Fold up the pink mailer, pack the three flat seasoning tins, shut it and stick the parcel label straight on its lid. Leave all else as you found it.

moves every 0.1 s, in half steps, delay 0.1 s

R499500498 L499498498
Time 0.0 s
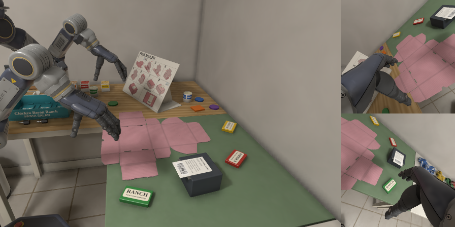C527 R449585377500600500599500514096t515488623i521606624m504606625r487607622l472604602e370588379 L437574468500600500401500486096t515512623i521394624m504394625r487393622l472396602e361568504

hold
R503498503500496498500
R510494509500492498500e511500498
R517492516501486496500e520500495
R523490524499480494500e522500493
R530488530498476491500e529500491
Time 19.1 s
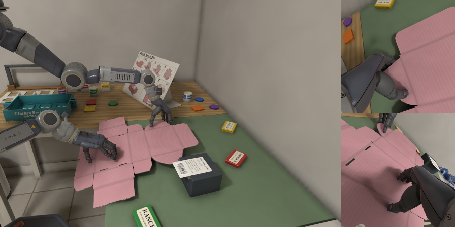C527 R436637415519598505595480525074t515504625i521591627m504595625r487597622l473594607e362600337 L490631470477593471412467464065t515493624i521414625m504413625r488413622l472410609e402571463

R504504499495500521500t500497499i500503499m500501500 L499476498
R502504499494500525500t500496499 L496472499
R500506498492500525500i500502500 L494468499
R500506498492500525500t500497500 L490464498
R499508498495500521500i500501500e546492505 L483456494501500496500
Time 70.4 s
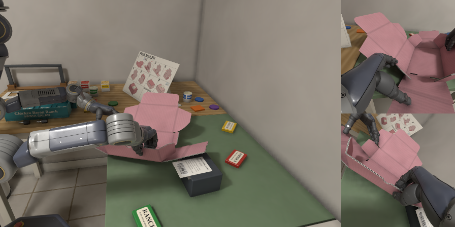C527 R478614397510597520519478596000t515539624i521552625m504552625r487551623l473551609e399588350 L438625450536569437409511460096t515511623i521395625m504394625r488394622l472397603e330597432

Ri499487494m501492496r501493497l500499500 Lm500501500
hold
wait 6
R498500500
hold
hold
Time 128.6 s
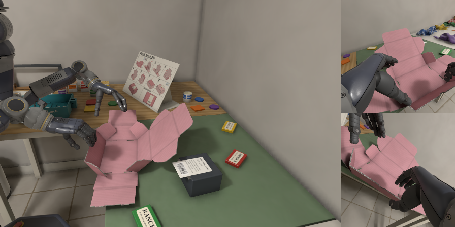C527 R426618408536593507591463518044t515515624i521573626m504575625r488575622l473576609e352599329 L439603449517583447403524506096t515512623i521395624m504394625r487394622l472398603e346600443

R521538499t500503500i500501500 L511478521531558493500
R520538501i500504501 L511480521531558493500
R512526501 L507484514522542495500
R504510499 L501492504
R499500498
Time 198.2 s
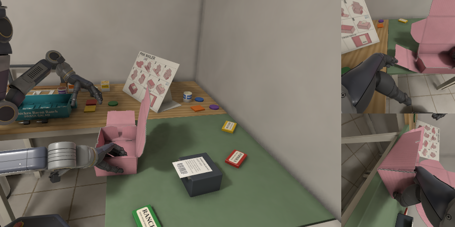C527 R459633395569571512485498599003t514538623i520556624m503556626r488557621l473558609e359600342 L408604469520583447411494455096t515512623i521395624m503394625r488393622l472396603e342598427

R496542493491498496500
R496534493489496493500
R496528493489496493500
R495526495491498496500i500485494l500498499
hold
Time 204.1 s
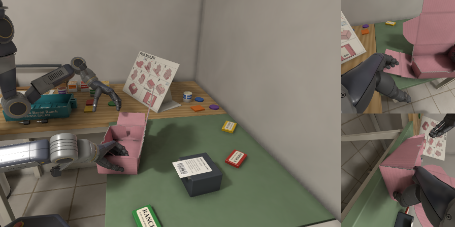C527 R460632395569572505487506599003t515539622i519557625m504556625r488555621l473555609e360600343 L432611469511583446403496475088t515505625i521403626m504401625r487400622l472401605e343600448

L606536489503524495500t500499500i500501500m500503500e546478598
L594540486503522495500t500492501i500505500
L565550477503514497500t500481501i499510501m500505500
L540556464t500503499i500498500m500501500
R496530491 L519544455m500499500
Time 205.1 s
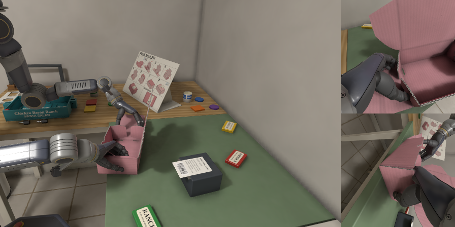C527 R460632395569572505487506599003t515539622i519557625m504556625r488555621l473555609e360600343 L457628452503585447400500494083t515502625i521404625m504404625r488403622l472402606e354597464

L501502455
L499502452
L499502452i502500500
L500502459t504501500i502499500
L500500473t503502499
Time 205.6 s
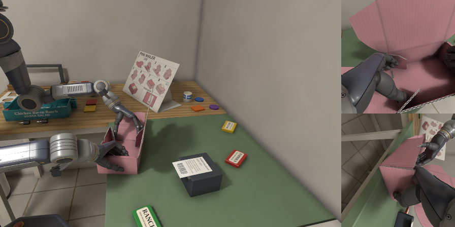C527 R460632395569572505487506599003t515539622i519557625m504556625r488555621l473555609e360600343 L457628442503585447400500494082t514502625i521405625m504404625r488403622l472402606e353598461

L501500496i501498500
L501496537
L500490576
L488482590500498502500t500502500i500499500e499492529
L472474588500494502500i499500500
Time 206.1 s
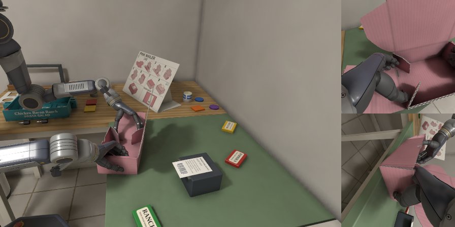C527 R460632395569572505488506599003t515538622i519557625m504556625r488555621l473555609e360600343 L456627450503585447400500494084t516503624i522403625m504404625r488403622l472402606e353597462

L452462579497490503500t499500501
L436450569497488505500
L430446565497486505500t499499500
L429448565497486505500
L429448563496486507500
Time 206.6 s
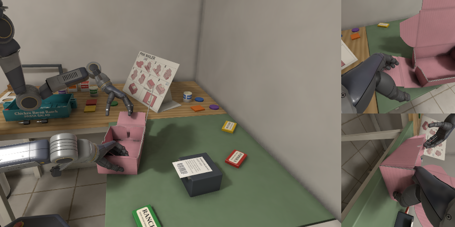C527 R460632395569572505488506599003t515538622i519557625m504556625r488555621l473555609e360600343 L441615471507584445402497483085t516503625i521403625m504404625r488403622l472402606e348598462

L434450558496486507500
L460468538
L487490511500498502500
hold
L503500497
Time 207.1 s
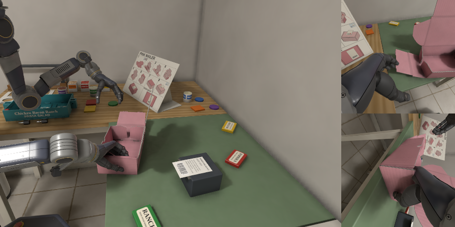C527 R460632395569572505488506599003t515538622i519557625m504556625r488555621l473555609e360600343 L429606481509583444403493475085t515503624i521403626m504404625r488403622l472402606e346598462

hold
hold
L498530510496496499500t500491500i500508500m500508500r500508500l500507503
L495562519492492500500t500487500i500512500m500512500r500511500l500510503
L497574520490492500500t500488500i500511500m500512500r500511500l500511502
L501568515492492500500t500497500i500501500m500501500l500505501
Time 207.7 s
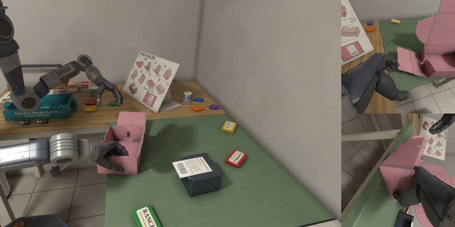C527 R460632395569572505488506599003t515538622i519557625m504556625r488555621l473555609e360600343 L429613483510581442404493473069t515495624i521411626m504411625r488410622l472409609e346598459

L509556506t500485499i500507500m500504499r500505500l500504500
L519544497t500498500i500501500m500501500
L530526487t501486498i500509499m500506499
L535506484500504498500t500504500i500501499m500502500e502496519
L530484485502524490500
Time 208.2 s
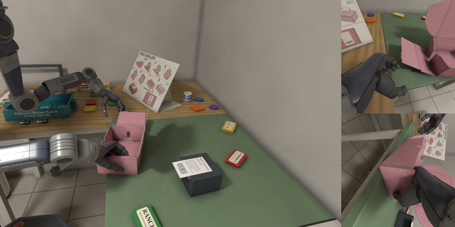C527 R460632395569572505488506599003t515538622i519557625m504556625r488555621l473555609e360600343 L433626484512578439405491470049t516483624i521419625m504418625r488418622l472417609e346599458

L521470489503546480500t499507501i500498501
L517462488504556474500i500499501
L515462487504558474500
L516462483504558474500
L520462478507558473500
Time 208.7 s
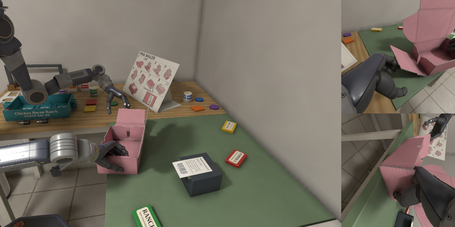C527 R460632395569572505488506599003t515538622i519557625m504556625r488555621l473555609e359600343 L438619481501579439401509510053t515487624i521419626m504419625r488418622l472417609e351594473

L524464471511556472500
L526468463515554471500
L527470455516550467500
L531472450515548463500
L532478444512546458500
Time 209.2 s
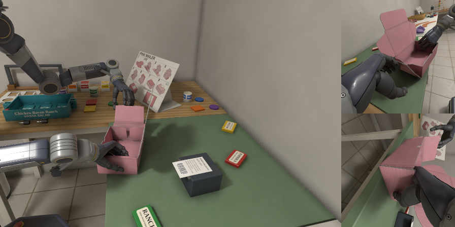C527 R460632395569572505488506599003t515538622i519557625m504556625r488555621l473555609e359600343 L444610473494586450425529559053t515487624i521419626m504419625r488418622l472417609e363587483

L531486440511542455500i500500499e525492500
L529492439508536452500
L529498441504532451500
L526512445499522452500
L523528450495512453500
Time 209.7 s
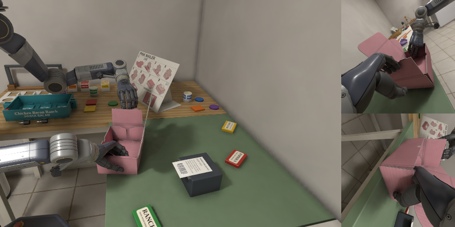C527 R460632395569572505488506599003t515538622i519557625m504556625r488555621l473555609e359600343 L453607458515589457469546583053t515487624i521420625m504419625r488418622l472417609e370585482

L519538455493502453500i500498501
L516544459497494452500
L517548465509490455500i500497501
L517546471520490462500
L513528482516494477500
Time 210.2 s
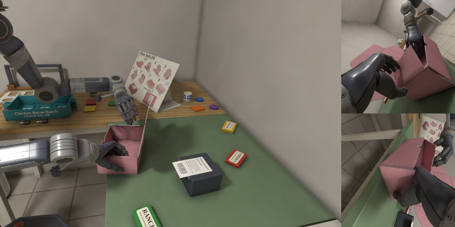C527 R460632395569572505488506599003t515538622i519557625m504556625r488555621l473555609e360600343 L460616447551574456493554584054t515487624i521418626m504419625r488418622l472417609e363593471

L506512493
Li501501500
Li501502500
L500502498502498499500t500496500i500503500m500504501r500504500l500505500
L502512492514496493500t500495500i500504500r500505500
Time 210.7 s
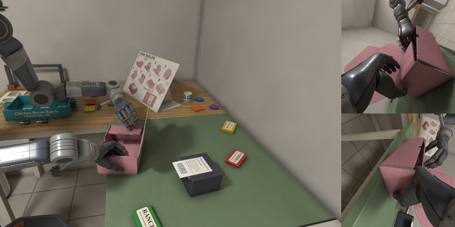C527 R460632395569572505488506599003t515538622i519557625m504556625r488555621l473555609e360600343 L461619445559571463496549587055t515487624i521417626m504419625r488418622l472417609e361594467

L503524486523494489500t500495500i500504500m500505500r500505500l500505500
L503528488530494487500t500496500i500504500m500506500r500505500l500505500
L502528492534496488500t500501500i500500499m500506500r500505500l500506500
L501528496533496492500i500499500m500505500r500505500l500505500
L500528498532496494500m500506500r500505500l500505500
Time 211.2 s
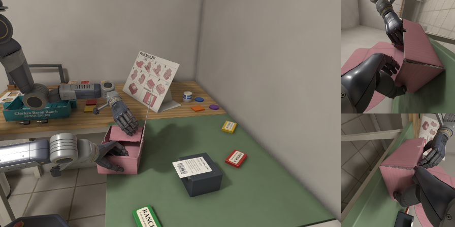C527 R460632395569572505488506599003t515538622i519557625m504556625r488555621l473555609e360600343 L462625444567571481496530595044t514483625i521421625m504427626r488426622l472426609e356597462

L500526500531498493500t501493499i500504500m500502499r500502500l500501500
L501524502528500496500t501491499m500502499l500499500
L501522502527500500500
L501516502524500502500t500495500i500504500m501504500r500502500l500501500e495500503
L501512502516500500500t500495500i500505500l500502500e497500505
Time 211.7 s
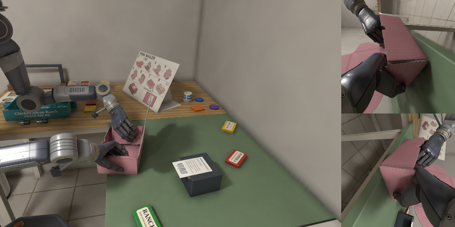C527 R460632395569572505488506599003t515538622i519557625m504556625r488555621l473555609e360600343 L462631445571571501495503600036t515477624i521423625m503430625r488430622l472428609e353598459

L501508504t500494499i500505499m500505499r500503500l500503500
L501504504496500501500t501493499i500505500m500506499r500503500l500504500
L501498504490498500500t501493498i500505499m500507498r500503500
L501494506488498499500t501493498i500505499r500503500l500503500
L500490508486500499500t501492498i500505499m500508498r500503500l500502500
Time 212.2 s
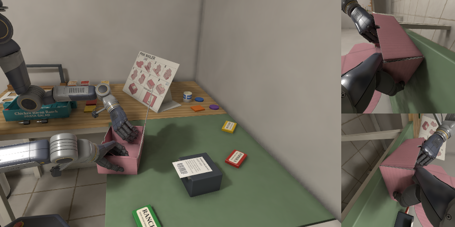C527 R460632395569572505488506599003t515538622i519557625m504556625r488555621l473555609e360600343 L462632446571571504495499600024t515470623i521429625m504434625r488434622l472433609e353598460

L502488509488500499500t501492498
L502488507490500500500t501491498i500505499m500509497l500501500
L502492507492498500500t501490498i500506499m501510497r500504499l500501500
L502494507494498499500t501489497i500506499m501511496l500502500
Lt501488497i500507499m501512496r500505498
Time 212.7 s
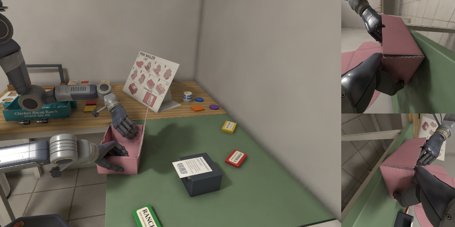C527 R460632395570572505487505599003t515539622i519557625m504556625r488554621l473555609e359600342 L462630447571571496496509600020t516468623i521432625m504434626r488436622l473435609e354598461

L502498507t501486496i500508499m500513496l500502500
L505510505510498500500t501485495i500509498m500514495
L505522505518498500500t502483495i499510498m500515495l500502500
L505528505515498499500t501482493i499511497
L504534507508498500500
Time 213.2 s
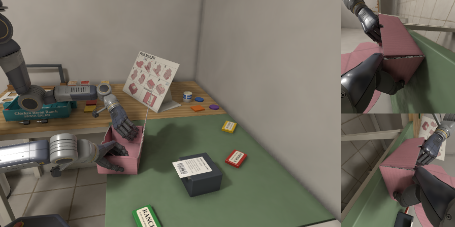C527 R460632395570572505488506599003t515538622i519557625m504556625r488555621l473555609e359600343 L462632447571571500496504600019t516467623i521432625m504435626r487438621l473438609e353598461

L504544507t502479492i500512497m501512496
L504552507t502478491i501513496
L506550510t504477491
L506546510504498507500t505476491i501515496m501513496
L506540508507498506500t505475490
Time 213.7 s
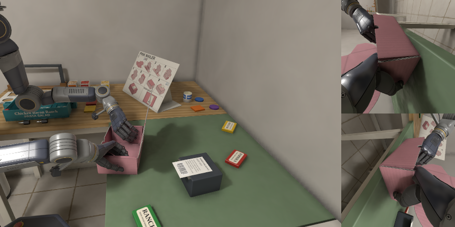C527 R460632395570571504488506599003t515539622i519557625m504556625r488555621l473555609e360600343 L462633447573569502496502600019t513467623i520432625m503434626r487438621l473439609e353598460

L506532508511498505500
L506526508513498505500t506473489i501517496m502515495
L506522508511498505500
L506522508t505471488i500518495
L506522508t505470487i500519495r500503499
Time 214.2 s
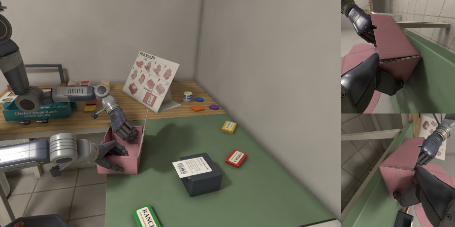C527 R460632395570572504488506599003t515539622i519557625m504556625r488555621l473555609e360600343 L462633447572569506496496600020t514467623i520431625m503434626r487438621l473439609e353598459

L506522508505498505500
hold
hold
L506518508501498504500
L506512508497498503500
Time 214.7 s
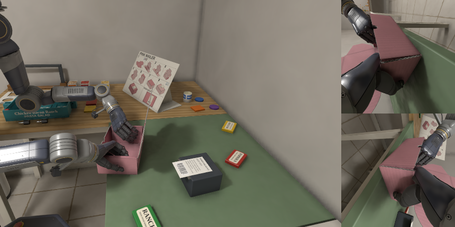C527 R460632395570572504488506599003t515539622i519557625m504556625r488555621l473555609e360600343 L462633447572569507496495600019t514467623i520431625m503434626r487439621l473439609e353598459

L506506508493498502500
L504502507493498502500
L503496503494500501500t503477490i500511496m501511496r501503499
L504492501492500500500t502482493i500507498m501509497
L502492500t502486494i500503498m500507497
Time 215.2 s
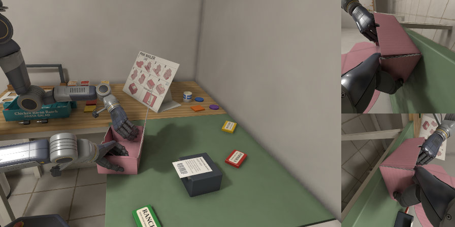C527 R460632395570572504488506599003t515538622i519557625m504556625r488555621l473555609e359600343 L462632448571571503495500600009t515463622i521439624m504439625r488439620l473439609e353598460

L501496502496500499500t501488496i500501500m500506498r500502500
Lt501491497i500499500m500505498
L502498500t501492497
Lt501487495i500505499m500509497r500503499l500503500
L502498500494500499500t502476490i500511497m500512496r500505498
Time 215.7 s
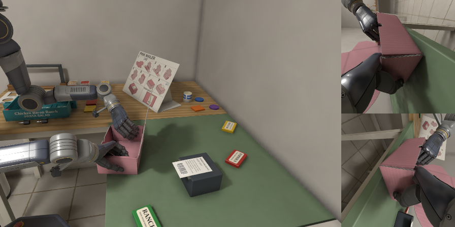C527 R460632395570572504488506599003t515538622i519557625m504556625r488555621l473555609e359600342 L462632448571571501495503600011t516464622i521437624m504439626r488439621l473439609e354598460

L501496502490500498500t503471487i499513496m501513495
L501496504490500498500t504470486i499511496m501513495
L501496502490500498500t504470485m501512495r501505498l501503499
L502494500488500497500i500507498l501504499
L502496500490500498500
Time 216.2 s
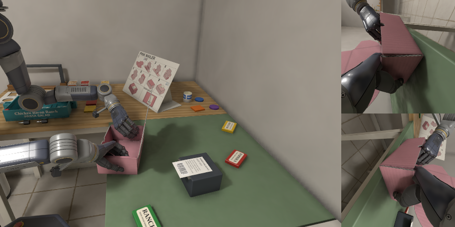C527 R460632395570571504488506599003t515538622i519557625m504556625r488555621l473555609e359600342 L462631448571571497495510599004t515462623i520444623m504442626r488440621l473439610e354598461

L500506500504502499500i500506498
L500518498521502499500
L501524496517500498500
L501532496i500508497m500512495
L501540496i500512495m500513494r500502500l500502499
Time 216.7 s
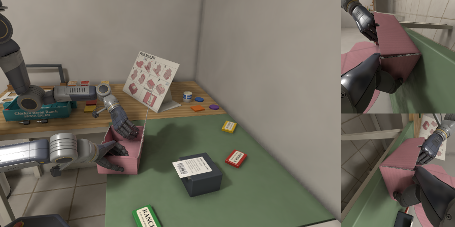C527 R460632395570572504488506599003t515538622i519557625m504556625r488555621l473555609e359600343 L462633448571570504495500600004t515461622i520442624m504442626r488441620l473441609e353598460

L500548498
L500548498
L502546499
L503540497504502499500
L503532497509502498500
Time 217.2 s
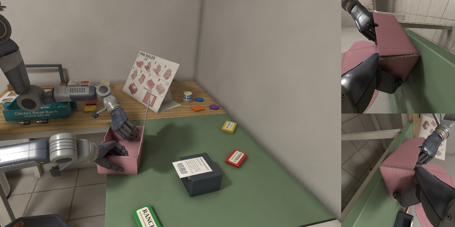C527 R460632395570571504488506599003t515539622i519557625m504556625r488555621l473555609e360600343 L462633449570571504494500600004t512460622i521442623m503442626r488440621l472441609e354597460

L503526497509502498500
L503520495509502498500
hold
L503520497
hold
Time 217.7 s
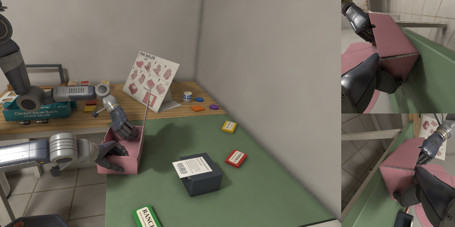C527 R460632395570572504488506599003t515538622i519557625m504556625r488555621l473555609e360600343 L462633448571570508495493600004t513461622i521442624m503442626r488441621l472442608e353598460

hold
R503516497503512497500t504524490i501486495m500492496 L503510497496498501500t505477490i499509497m502511496
R510504500509526496500t503520492i502488496m500493497r500498499 L503500497492498500500t504481492i499507497m502510496l500499500
R531498493509516496500t503517493i501490496m501494497r500498499 L505492487490490498500t504484494i499506498m501509496r500501500
R550496481507496498500t503516494i501492497r500498499e528496536 L508488475492480498500t503486495i500504498m500509496
R558496473503482497500t503515495i500494498m500495498 L511492464496474499500t502487496i500503499m500508497
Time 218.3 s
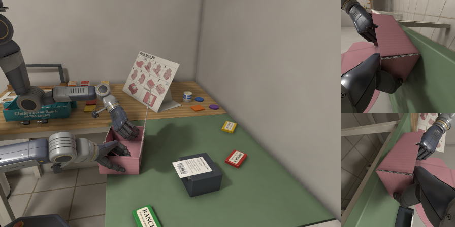C527 R463632395570571499499502600004t514537623i521556624m504556625r488556621l473556609e359600342 L463632448570571507492498600005t514461622i521442624m504442626r488441621l473441609e353598459

R554498474502476499500t503514495i500496498m500496498r500498499 L510498461498472500500t502488496
R541504477502480499500t503514495 L503504470499480498500t502488496i500502500m500507497
R526510488500488498500i500497499 L500510482499490498500t502488496i500501500l500500501
R512510495500494500500t503513496m500497499 Lt502489496
Rl500499500 L499504498500498500500
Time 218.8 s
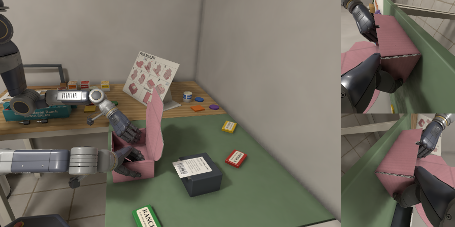C527 R476632390570570512483500598005t514536623i521556624m504556625r487557621l473556609e372598352 L465633441568571520472500596006t514462623i521442624m503442626r488441621l473441609e350599454

Ll500501500
hold
Rt503510497i500498499m500497499r500499500 Lt502492498m501505498r500501500
Rt501503499i500499500m500499500l500499500 Lt501497499i500501500m500502499r500501500
R498506500t500499500i500501500m500501500r500501500l500501500 L499502498t500501500i500499500m500499500r500499500l500499500
Rt500498500i500502500m500502500r500502500l500502500 L500500498t500502500i500498500m500498500r500497500l500497500
R498502500t500497500i500504500m500504500r500504500l500502500 Lt500503500i500496500m500497500r500496500l500495500
